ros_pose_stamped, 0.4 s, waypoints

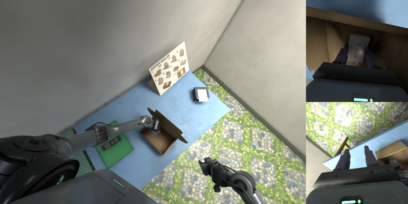R 292 -290 1009, 18 0 -98, -69 71 -13, 44. L 332 82 830, 0 0 -100, 97 -23 0, 49. Base. Camera 209 28 1811, 32 18 -93, 49 -87 0
right_pose: {position: {x: 0.2918, y: -0.2901, z: 1.0087}, orientation: {x: -0.380, y: 0.921, z: -0.035, w: 0.081}}
right_gripper: {position: 0.0444}
left_pose: {position: {x: 0.3322, y: 0.0818, z: 0.8301}, orientation: {x: -0.783, y: -0.622, z: 0.000, w: 0.002}}
left_gripper: {position: 0.0493}
base: {forward: 0.0000, left: 0.0000, turn_left: 0.000}

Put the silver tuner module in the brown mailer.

right_pose: {position: {x: 0.2919, y: -0.2903, z: 1.0088}, orientation: {x: -0.380, y: 0.921, z: -0.035, w: 0.081}}
left_pose: {position: {x: 0.3315, y: 0.0825, z: 0.8184}, orientation: {x: -0.783, y: -0.622, z: 0.000, w: 0.002}}
left_gripper: {position: 0.0643}
base: {forward: 0.0001, left: 0.0002, turn_left: 0.000}
